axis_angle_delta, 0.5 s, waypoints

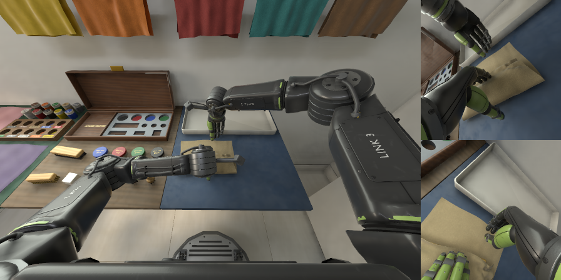R 538 -8 850, -34 0 -94, 94 1 -34, 6, tips 15 36 124, 21 57 125, 3 57 125, -12 58 122, -28 60 109. L 400 11 827, 1 0 -100, -100 -6 -1, 92, tips 15 7 125, 21 -100 125, 4 -100 125, -13 -101 122, -27 -99 105. Base. Head 0 49. Camera 100 0 1329, 66 0 -75, 0 -100 0

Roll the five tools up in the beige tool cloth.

right position: 0.0 0.0 0.0; gripper: 0.6; thumb: 0.0 -0.1 0.0; index: 0.0 0.0 0.0; middle: 0.0 0.0 0.0; ring: 0.0 0.0 0.0; little: 0.0 0.0 0.0
left position: 1.0 0.0 -0.3; rotation: 0.01 1.00 -0.05 0.5; thumb: 0.0 0.0 0.0; index: 0.0 0.1 0.0; middle: 0.0 -0.1 0.0; ring: 0.0 0.0 0.0; little: 0.0 -0.1 0.0
base: 0.0 0.0 0.0
